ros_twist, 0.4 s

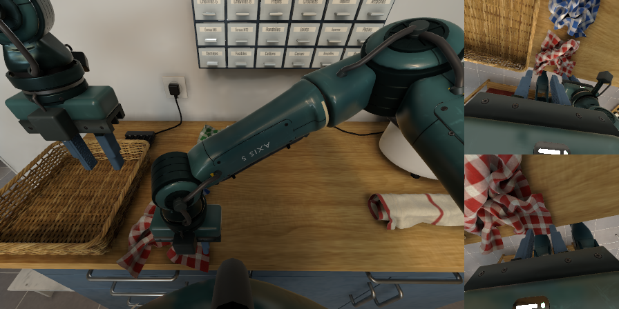R 285 75 950, 1 1 -100, 0 -100 -1, 32. L 349 216 1131, 0 0 -100, 1 -100 0, 36. Base. Head 0 42. Camera 113 0 1358, 74 0 -67, 0 -100 0

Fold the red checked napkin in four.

right_twist: {linear: {x: -0.016, y: -0.002, z: -0.040}, angular: {x: 0.00, y: 0.00, z: 0.00}}
right_gripper: {position: 0.028}
left_twist: {linear: {x: 0.000, y: 0.000, z: 0.000}, angular: {x: 0.00, y: 0.00, z: 0.00}}
left_gripper: {position: 0.036}
cmd_vel: {linear: {x: 0.000, y: 0.000}, angular: {z: 0.000}}
head: {pan: 0.00, tilt: 0.00}
